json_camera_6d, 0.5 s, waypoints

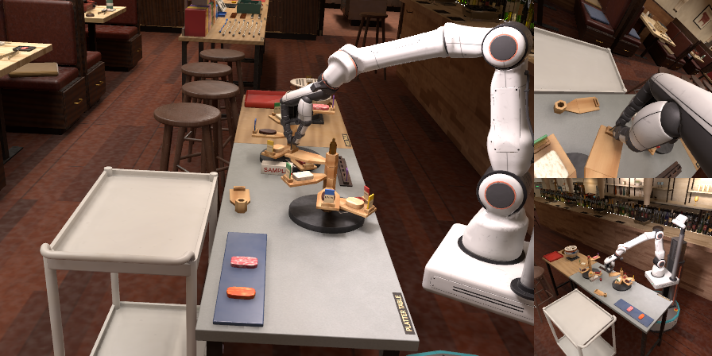R 80 -119 1770, -10 91 41, -75 -34 57, 0, tips 22 57 176, 23 76 178, 9 64 89, -15 61 79, -31 60 72. Base. Camera 789, 5 -92 -39
{"arm": {"position": [0.080, -0.119, 1.770], "rotation": [-0.657, 0.247, -0.712, -0.748, -0.336, 0.573], "gripper": 0.000, "thumb": [0.022, 0.057, 0.176], "index": [0.023, 0.076, 0.178], "middle": [0.009, 0.064, 0.089], "ring": [-0.015, 0.061, 0.079], "little": [-0.031, 0.060, 0.072]}, "base": [0.000, 0.000, 0.000]}

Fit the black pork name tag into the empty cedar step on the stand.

{"arm": {"position": [0.079, -0.116, 1.771], "rotation": [-0.657, 0.249, -0.711, -0.747, -0.335, 0.574], "gripper": 0.000, "thumb": [0.022, 0.056, 0.176], "index": [0.023, 0.077, 0.178], "middle": [0.009, 0.064, 0.089], "ring": [-0.014, 0.060, 0.079], "little": [-0.031, 0.059, 0.072]}, "base": [0.000, 0.000, 0.000]}
